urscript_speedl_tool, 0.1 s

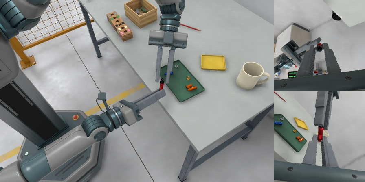R 33 620 417, 84 9 54, 47 -63 -62, 12. L 42 589 453, -17 64 -75, 99 11 -13, 24. Camera 771, -7 82 57, 100 8 0

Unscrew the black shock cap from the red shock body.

speedl(in_tool([0.000, 0.000, 0.000, 0.00, 0.00, 0.00]), a=5) # right
rq_move(255) # right
speedl(in_tool([0.000, 0.000, 0.000, -0.01, 0.01, 0.25]), a=5) # left
rq_move(207) # left
